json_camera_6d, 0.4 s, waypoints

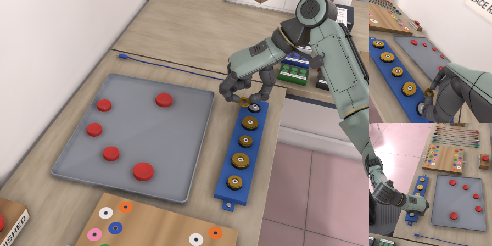R 143 -53 998, -6 72 69, -100 0 -8, 11, tips 23 34 129, 24 75 131, 8 54 76, -13 51 67. Camera 681, 5 -72 -69
{"arm": {"position": [0.143, -0.053, 0.998], "rotation": [0.058, 0.694, -0.717, -0.996, -0.004, -0.085], "gripper": 0.011, "thumb": [0.023, 0.034, 0.129], "index": [0.024, 0.075, 0.131], "middle": [0.008, 0.054, 0.076], "ring": [-0.013, 0.051, 0.067]}}

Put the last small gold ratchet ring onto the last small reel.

{"arm": {"position": [0.173, -0.050, 1.007], "rotation": [0.060, 0.691, -0.720, -0.997, 0.005, -0.079], "gripper": 0.000, "thumb": [0.023, 0.040, 0.126], "index": [0.025, 0.068, 0.127], "middle": [0.008, 0.054, 0.076], "ring": [-0.013, 0.051, 0.068]}}
